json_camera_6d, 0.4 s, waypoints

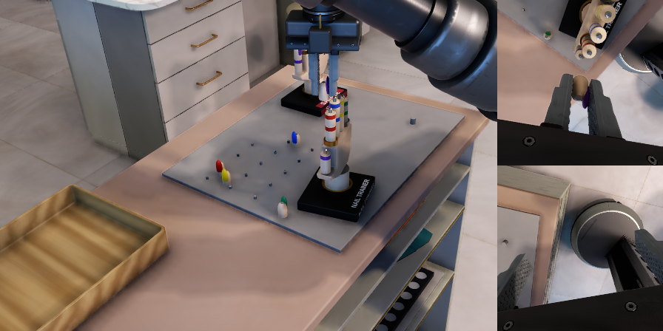R 587 -325 1197, 8 83 56, 97 5 -22, 110. L 122 -127 948, 8 82 56, 96 8 -25, 17. Camera 708, -8 -83 -56
{"right": {"position": [0.587, -0.325, 1.197], "rotation": [0.211, -0.561, 0.801, 0.974, 0.051, -0.221], "gripper": 0.110}, "left": {"position": [0.122, -0.127, 0.948], "rotation": [0.250, -0.564, 0.787, 0.965, 0.077, -0.252], "gripper": 0.017}}

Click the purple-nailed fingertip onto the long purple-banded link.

{"right": {"position": [0.586, -0.325, 1.198], "rotation": [0.211, -0.561, 0.801, 0.974, 0.051, -0.221], "gripper": 0.110}, "left": {"position": [0.128, -0.072, 0.982], "rotation": [0.255, -0.560, 0.788, 0.963, 0.073, -0.259], "gripper": 0.000}}
